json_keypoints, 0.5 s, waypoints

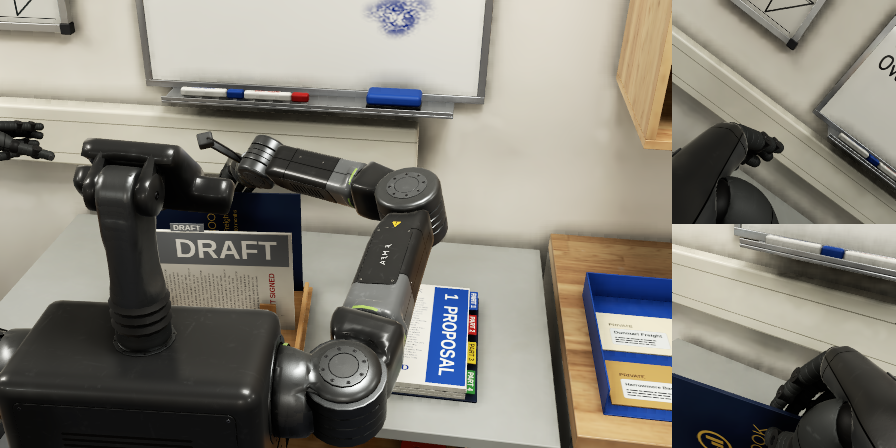R 637 66 1097, 14 51 -85, 98 2 17, 12, tips 15 34 125, 21 60 126, 4 61 126, -13 60 122, -27 63 109. L 527 341 1251, 50 -81 -30, -85 -52 -1, 96, tips 15 12 123, 21 -106 124, 4 -106 125, -13 -107 122, -28 -104 102. Base. Camera -687 -277 1823, 86 8 -50, 9 -100 -1
{"right": {"points": [620.7, 5.2, 1198.8, 621.4, 66.0, 1094.1, 652.8, 66.8, 1099.6], "thumb": [14.7, 33.5, 124.7], "index": [21.4, 60.0, 125.7], "middle": [3.9, 60.8, 125.6], "ring": [-12.8, 60.4, 121.6], "little": [-27.2, 63.0, 109.0]}, "left": {"points": [467.6, 438.4, 1287.4, 477.9, 310.7, 1250.8, 577.0, 371.1, 1252.0], "thumb": [15.0, 12.0, 123.1], "index": [21.1, -105.7, 124.2], "middle": [4.0, -106.2, 125.3], "ring": [-12.6, -106.9, 121.5], "little": [-28.1, -104.4, 102.2]}, "base": [0.0, 0.0, 0.000]}

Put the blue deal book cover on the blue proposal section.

{"right": {"points": [619.8, 6.1, 1196.7, 626.4, 67.0, 1093.0, 646.0, 67.5, 1096.5], "thumb": [15.3, 43.6, 123.0], "index": [21.0, 51.6, 124.8], "middle": [3.9, 51.3, 125.7], "ring": [-12.8, 50.0, 121.7], "little": [-27.2, 52.9, 109.0]}, "left": {"points": [467.7, 438.7, 1287.1, 478.2, 311.0, 1250.4, 577.2, 371.4, 1251.8]}, "base": [0.0, -0.2, 0.000]}
